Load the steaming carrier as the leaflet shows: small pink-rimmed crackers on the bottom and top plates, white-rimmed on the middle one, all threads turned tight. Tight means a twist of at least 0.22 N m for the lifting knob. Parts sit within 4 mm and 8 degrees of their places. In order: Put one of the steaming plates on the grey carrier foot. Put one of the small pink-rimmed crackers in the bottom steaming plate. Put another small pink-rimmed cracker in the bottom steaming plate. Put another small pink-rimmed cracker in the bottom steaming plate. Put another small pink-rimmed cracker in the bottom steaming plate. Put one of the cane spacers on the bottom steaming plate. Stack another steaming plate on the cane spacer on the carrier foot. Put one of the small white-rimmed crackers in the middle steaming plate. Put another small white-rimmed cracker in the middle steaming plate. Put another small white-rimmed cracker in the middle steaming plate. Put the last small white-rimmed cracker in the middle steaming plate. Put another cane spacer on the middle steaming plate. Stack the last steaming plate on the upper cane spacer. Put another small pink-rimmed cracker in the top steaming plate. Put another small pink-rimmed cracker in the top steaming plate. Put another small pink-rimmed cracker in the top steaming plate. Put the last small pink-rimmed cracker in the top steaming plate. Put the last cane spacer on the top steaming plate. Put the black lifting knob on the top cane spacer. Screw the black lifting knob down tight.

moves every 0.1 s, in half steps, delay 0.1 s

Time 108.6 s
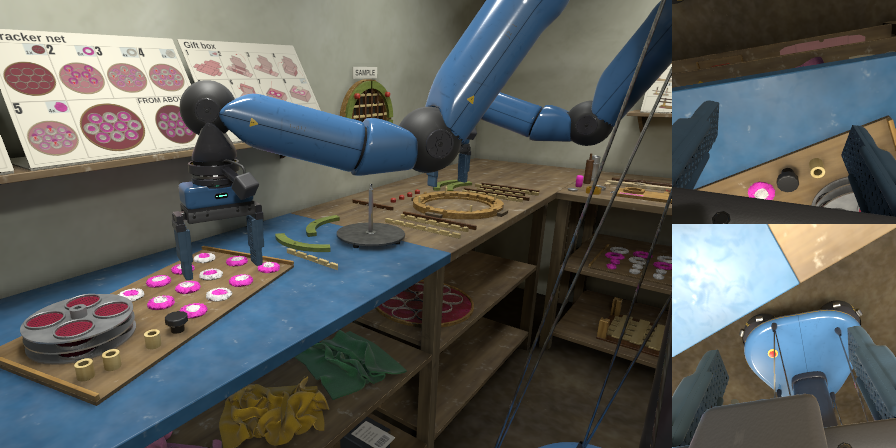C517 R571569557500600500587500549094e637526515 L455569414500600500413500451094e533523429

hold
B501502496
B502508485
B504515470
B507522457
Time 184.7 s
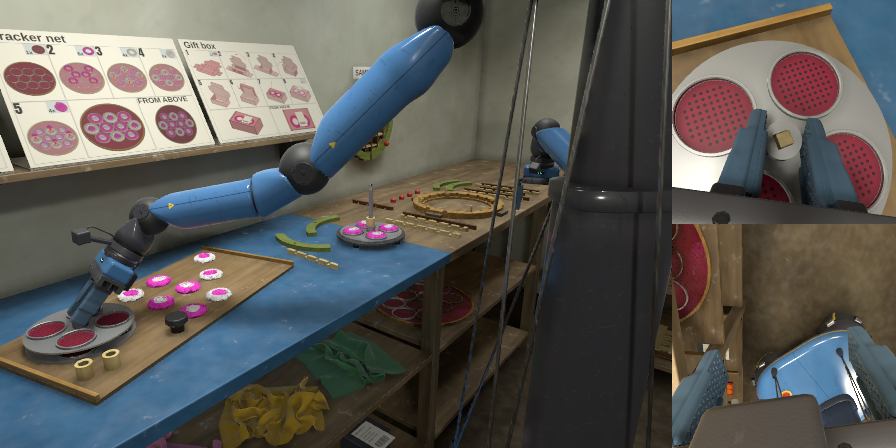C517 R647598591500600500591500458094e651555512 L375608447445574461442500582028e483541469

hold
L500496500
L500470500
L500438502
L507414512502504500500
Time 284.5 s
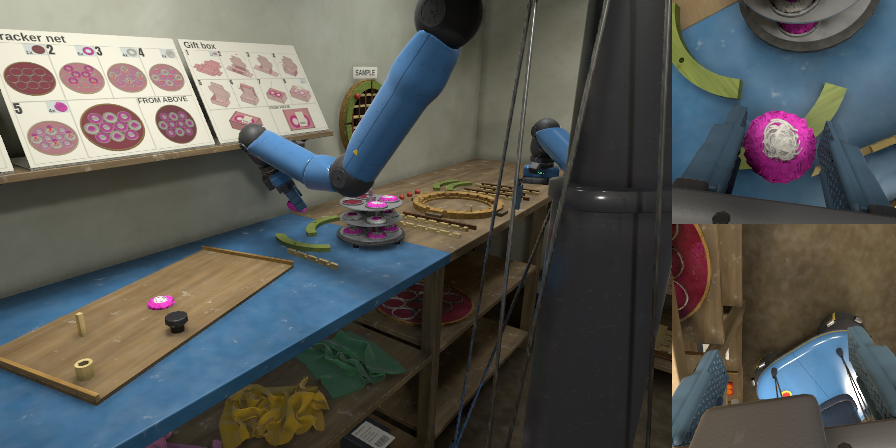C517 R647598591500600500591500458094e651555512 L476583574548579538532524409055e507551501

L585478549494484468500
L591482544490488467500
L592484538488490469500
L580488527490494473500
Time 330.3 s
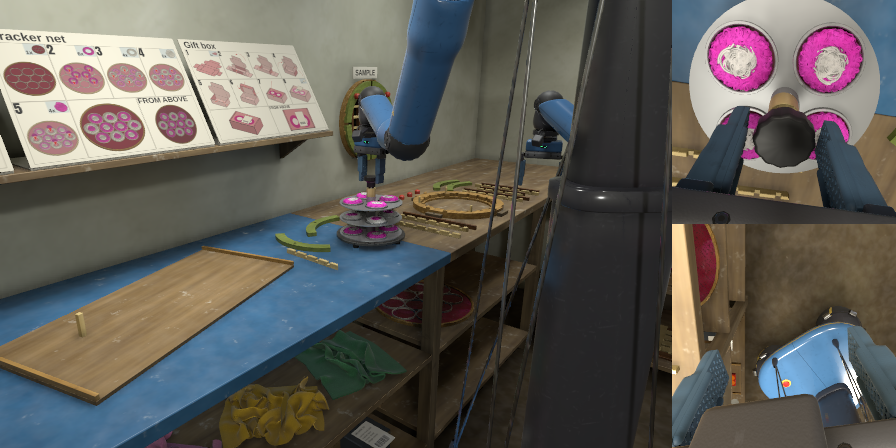C517 R647579591500600500591500458094e651536512 L523575592500600500413500549052e537534515

L500500500500392500500
L500500500500392500500
L500500500500390500500
L500498500500390500500
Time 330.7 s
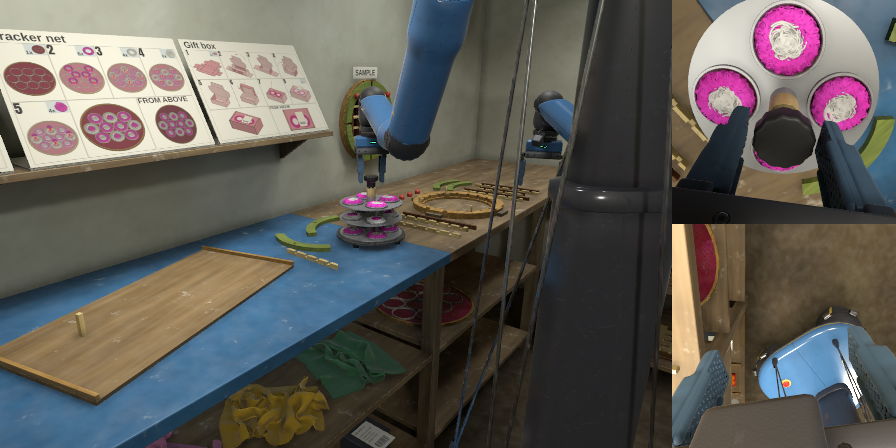C517 R647579591500600500591500458094e651536512 L523575592500600500405500468052e537534516

L500498498500392500500
L500500498500392500500
L500500500500390500500
L500500500502392500500
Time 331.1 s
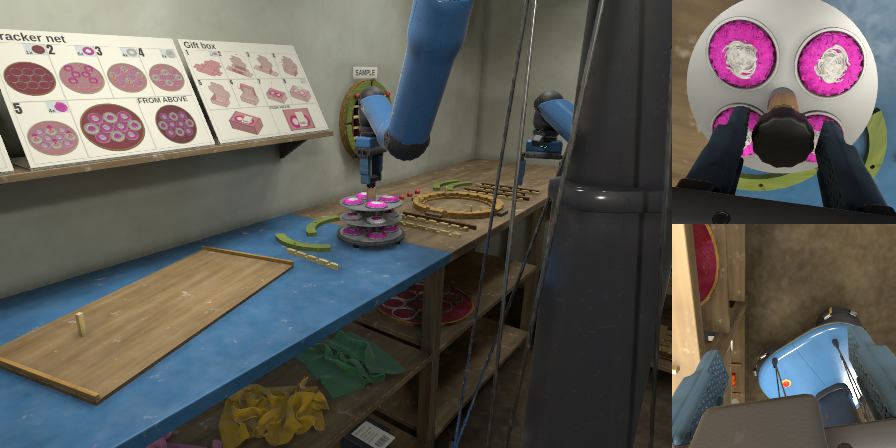C517 R647579591500600500591500458094e651536512 L523575592500600499450500414052e537534516

L500500500502392500500
L500500500500390500500
L500498500500390500500
L502498500500392500500
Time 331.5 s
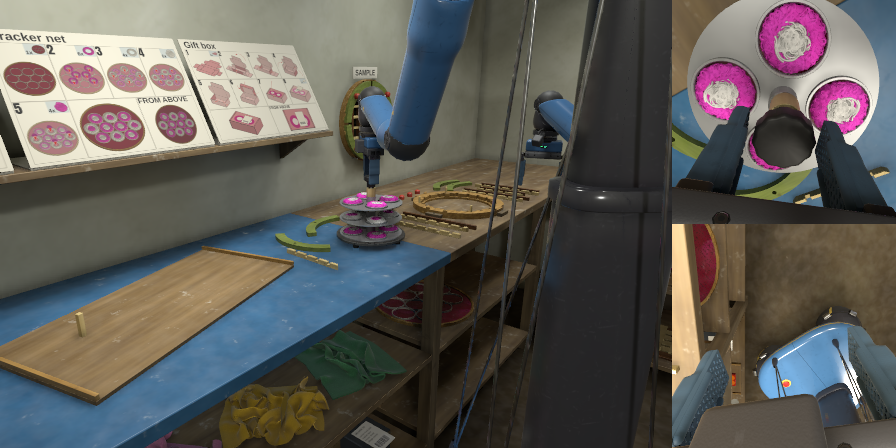C517 R647579591500600501591500458094e651536512 L523575592500600500530500405052e537534515

L502500500500392500500
L500498500500392500500
L498498498500392500500
L500500498502398500500
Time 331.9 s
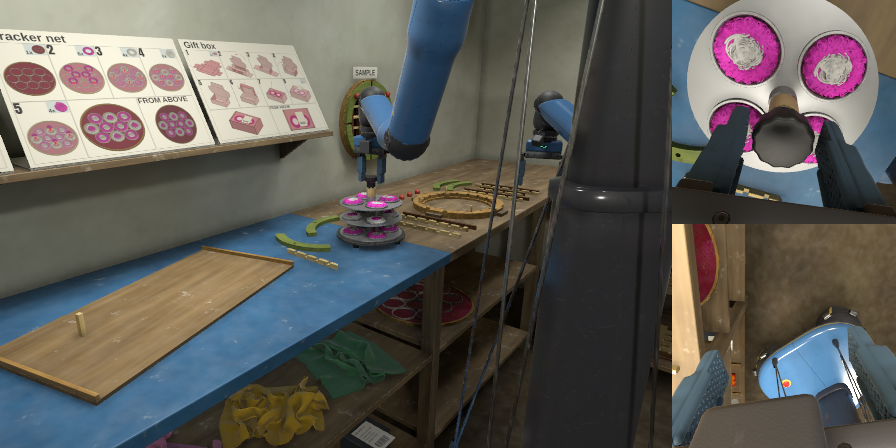C517 R647579591500600500591500458094e651536512 L523574592500600500594500466052e537534516

L500500500500436500500
L500498500500478500500
hold
hold
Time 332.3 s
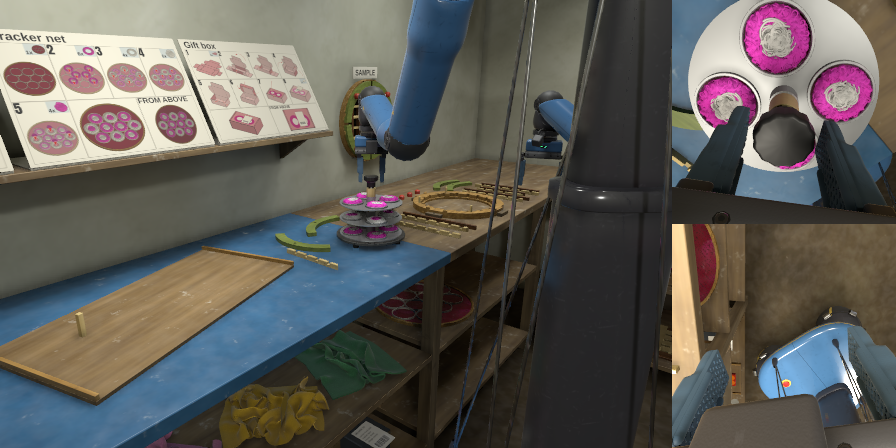C517 R647579591500600500591500458094e651536512 L523575592500600500600500494052e537534515

L500500500500500500485
hold
hold
hold
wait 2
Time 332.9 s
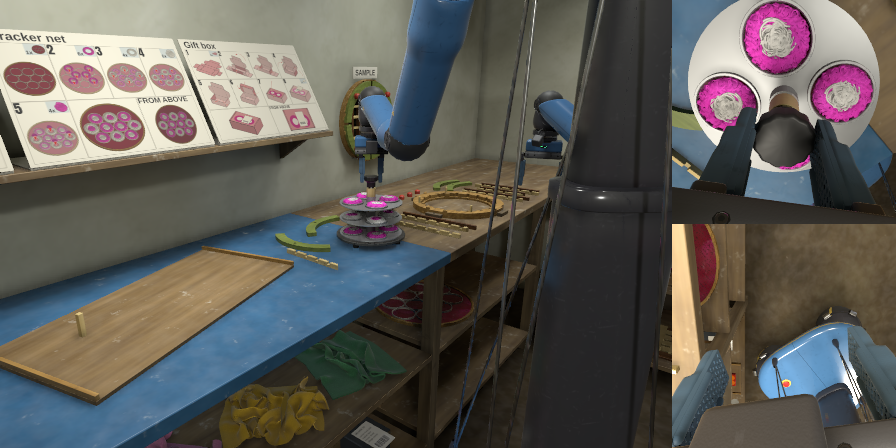C517 R647579591500600500591500458094e651536512 L523575592500600500600500495041e537534515

L500500500500508500500
L500500500500546500500
L500500500500588500500
L500500500500606500500
